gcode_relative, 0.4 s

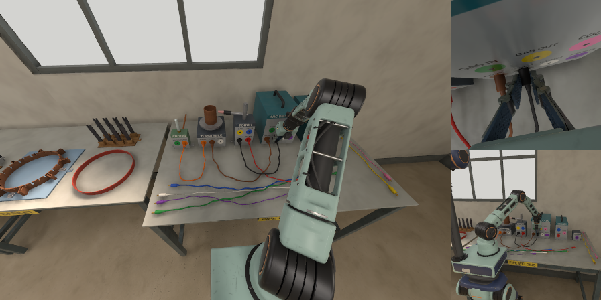R 686 -244 845, 43 0 -90, 1 -100 0, 20. Base. Head -4 46. Camera -3 129 1481, 70 -5 -72, -7 -100 0

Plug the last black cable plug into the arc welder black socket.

G91 G1 X-16.5 Y-1.2 Z-4.8 A0.5 B3.2 C0.0 S32.3
M100 (base) 0.4 0.0 0.0
